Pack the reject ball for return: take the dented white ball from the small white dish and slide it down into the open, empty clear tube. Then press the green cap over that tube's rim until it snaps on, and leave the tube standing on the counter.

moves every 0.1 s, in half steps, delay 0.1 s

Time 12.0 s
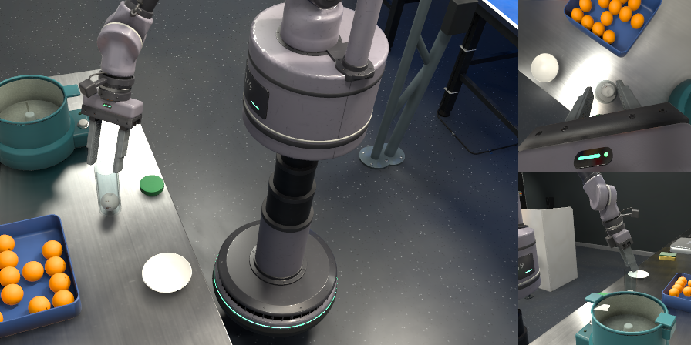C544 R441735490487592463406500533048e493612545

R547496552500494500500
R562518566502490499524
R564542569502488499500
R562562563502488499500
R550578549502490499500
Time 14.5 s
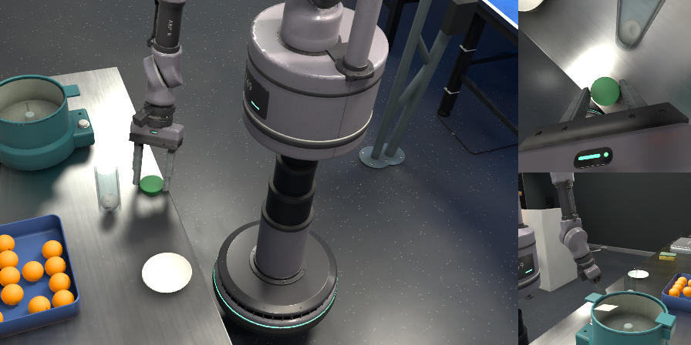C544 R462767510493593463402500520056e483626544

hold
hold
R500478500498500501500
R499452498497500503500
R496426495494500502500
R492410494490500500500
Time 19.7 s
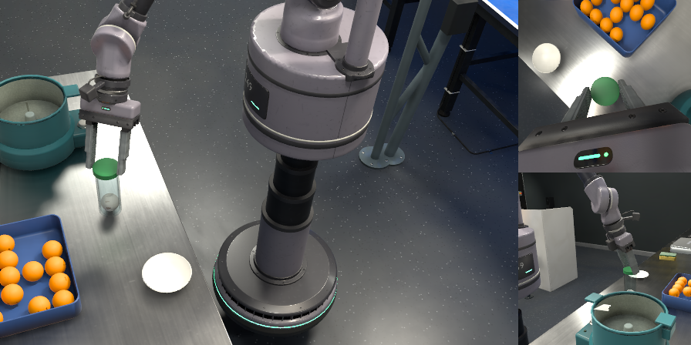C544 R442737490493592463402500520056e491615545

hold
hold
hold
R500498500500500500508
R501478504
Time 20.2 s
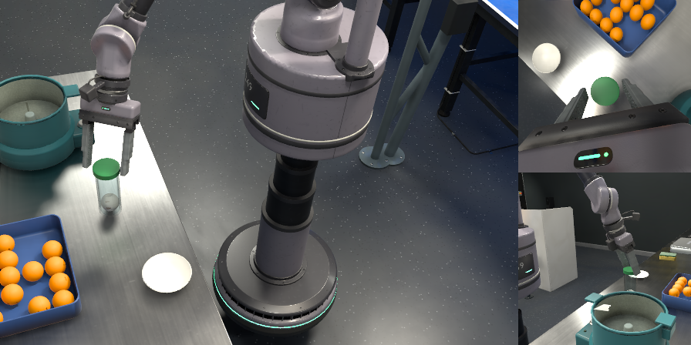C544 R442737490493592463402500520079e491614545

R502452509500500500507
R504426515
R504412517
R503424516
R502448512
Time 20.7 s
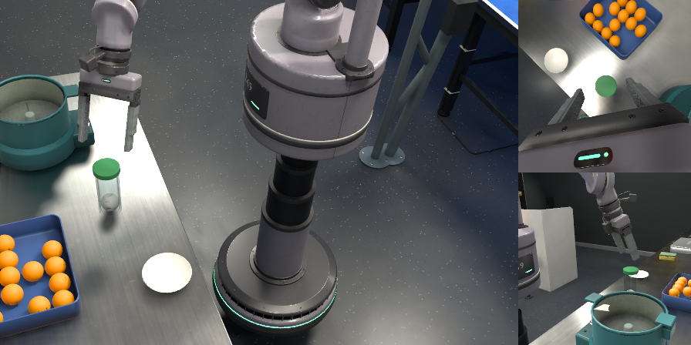C544 R443718494492592462402500521086e499603552

R501474504
R500492500502500499500
R500500500
hold
hold
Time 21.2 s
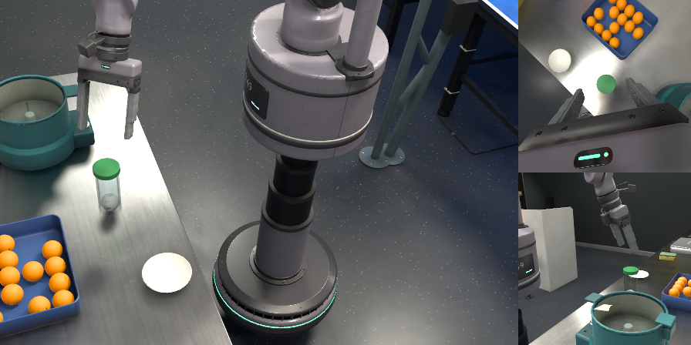C544 R443715495492593463402500521086e500601553

hold
hold
hold
hold
hold
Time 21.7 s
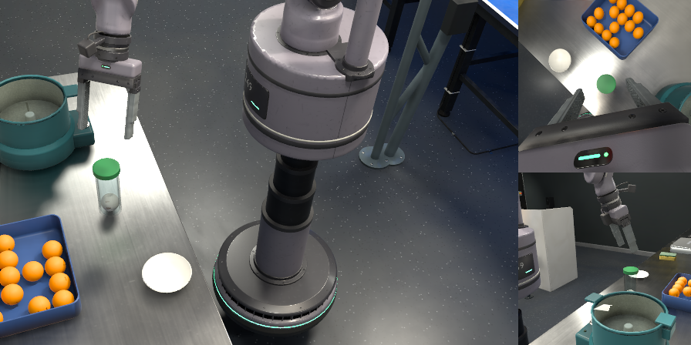C544 R443715495493593463402500521086e500601553

hold
hold
hold
hold
hold
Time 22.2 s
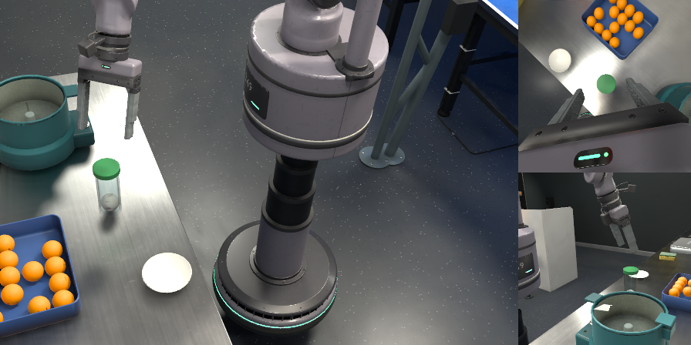C544 R443715495493593463402500521086e500601553

done
